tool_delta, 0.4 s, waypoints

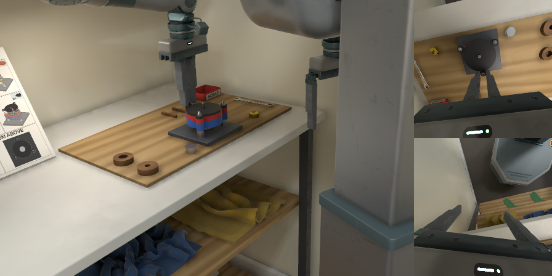R 295 454 1153, 0 100 0, -89 0 -45, 128. L -76 395 1201, 0 100 0, -69 0 -72, 17. Base. Camera 486, -3 39 92, 100 7 0

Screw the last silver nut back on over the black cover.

R500500500500500500500 L500500501500500385500 B500500500
